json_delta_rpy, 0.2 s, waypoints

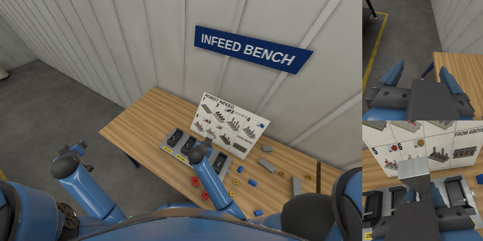R 465 -166 129, 58 -41 -70, -57 -82 0, 38. L 392 508 265, 58 55 -60, 71 -70 5, 94. Base. Camera 105 -2 851, 61 -2 -79, -3 -100 0

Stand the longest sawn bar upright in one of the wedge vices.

{"right": {"position": {"x": 0.5, "y": 0.2, "z": -0.1}, "rotation": {"roll": 0.0, "pitch": 0.6, "yaw": 0.0}, "grip": 0.00}, "left": {"position": {"x": 0.7, "y": 0.1, "z": -0.4}, "rotation": {"roll": -0.1, "pitch": 0.5, "yaw": -0.4}}, "base": {"forward": 0.0, "left": -0.1, "turn_left": 0.0}}
